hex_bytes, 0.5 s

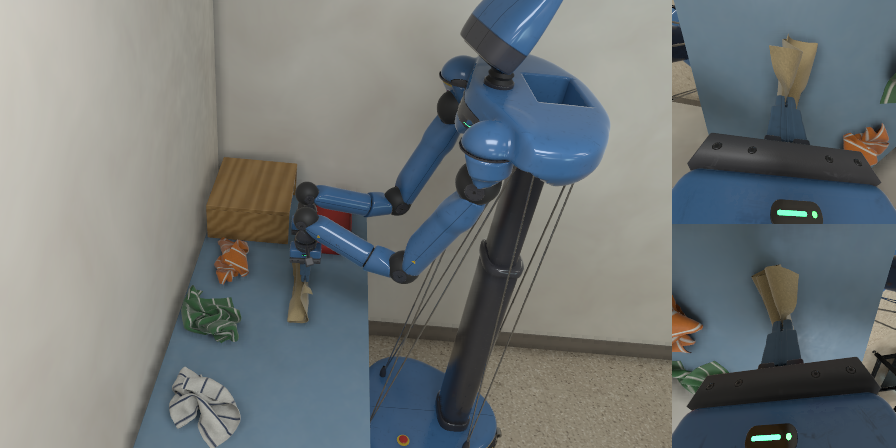R 7 1274 1594, 4 100 0, 100 -4 -2, 2. L 11 1269 1447, 5 100 0, -100 5 3, 2. Base. Camera 2245, 5 59 81, 100 -9 0

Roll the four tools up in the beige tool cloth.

8057A07A08217EC800FFF7FD85579F7EB7FB800FF7800800800
